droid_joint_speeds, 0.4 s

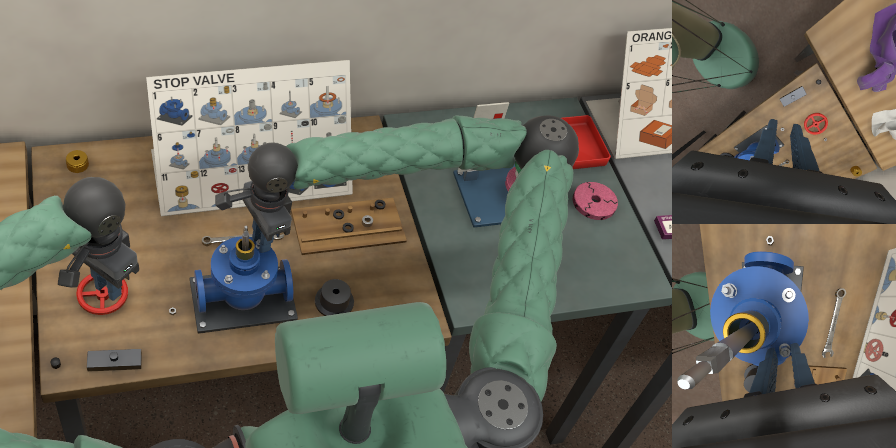R joints 98 36 -94 122 -84 84 -17, 609 -19 929, -1 7 -100, 98 21 0, 20. L joints 143 68 -117 139 -61 91 13, 457 283 1094, 0 0 -100, 81 59 0, 20. Torso joints 551. Base. Camera -459 309 2437, 56 -25 -79, -29 -95 10

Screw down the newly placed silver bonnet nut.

[-0.07, -0.05, 0.07, -0.08, 0.06, 0.17, -2.03, 0.82, 0.00, 0.00, 0.00, 0.00, 0.00, 0.00, 0.00, 0.82, 0.001, 0.000, 0.000, 0.000]
